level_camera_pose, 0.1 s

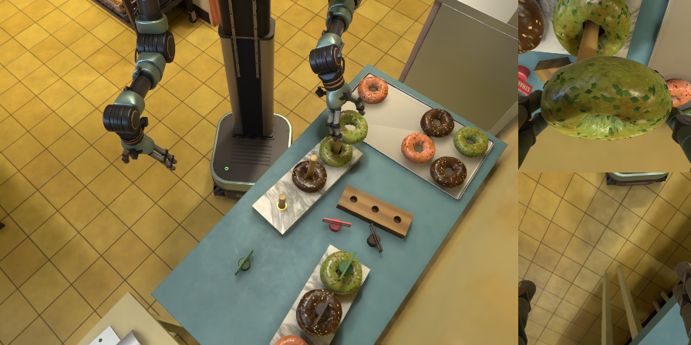R -367 1006 530, 0 100 0, 99 0 -10, 126, tips 0 -75 146, 12 74 147, -12 74 147. L 253 987 643, 40 84 -36, 67 0 74, 109, tips 0 65 146, 12 -61 147, -12 -60 147. Base. Camera 1190, -3 90 44, 100 3 0
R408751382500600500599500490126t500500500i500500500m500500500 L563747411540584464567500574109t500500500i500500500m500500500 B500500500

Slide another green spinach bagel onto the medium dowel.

L558747408538584462571500571094t500495501i500504501m500502500
